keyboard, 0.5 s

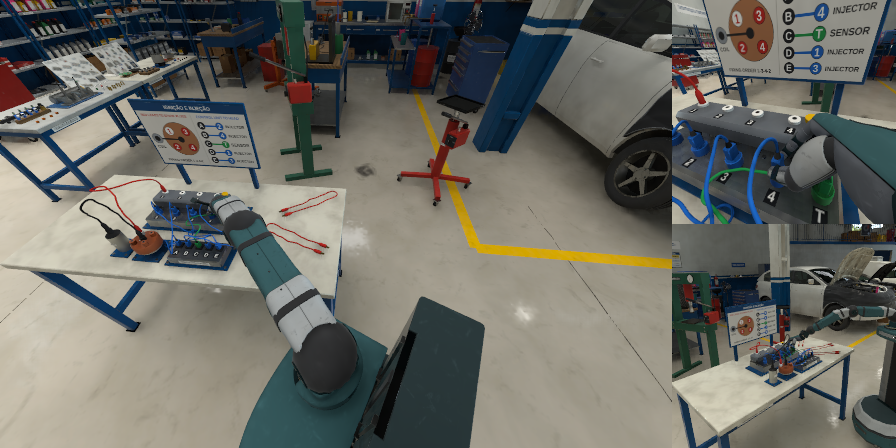R -562 729 782, -67 74 5, 8 1 100, 3, tips 17 34 124, 16 60 126, 7 45 62. Base. Head -61 46. Camera 1626, 0 72 69, 100 0 0

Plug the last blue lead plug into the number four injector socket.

> d1 f11 x3
